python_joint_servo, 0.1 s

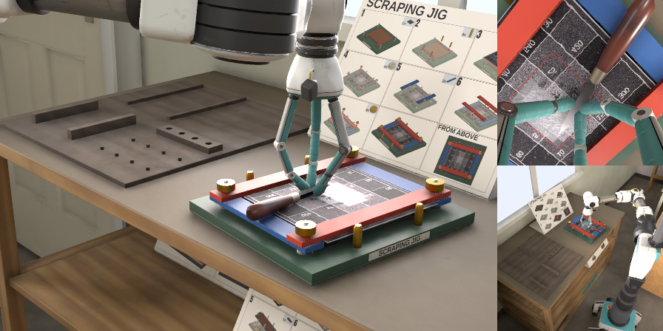R joints 68 81 -74 112 84 -86 -50, 461 -483 49, -3 0 -100, 15 99 0, 5, tips 0 -13 199, 2 4 198, -7 4 198. Torso joints 373. Base. Camera -529 -984 508, 80 49 -36, 52 -85 0
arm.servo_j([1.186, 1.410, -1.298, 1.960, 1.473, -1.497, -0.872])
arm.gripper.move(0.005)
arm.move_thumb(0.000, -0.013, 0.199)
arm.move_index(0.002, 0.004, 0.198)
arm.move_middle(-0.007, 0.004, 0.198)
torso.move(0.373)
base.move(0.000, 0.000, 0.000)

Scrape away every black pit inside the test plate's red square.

arm.servo_j([1.164, 1.439, -1.289, 1.934, 1.484, -1.476, -0.767])
arm.gripper.move(0.000)
arm.move_thumb(0.000, -0.006, 0.198)
arm.move_index(-0.003, -0.001, 0.196)
arm.move_middle(-0.002, 0.002, 0.197)
base.move(0.000, 0.000, -0.001)
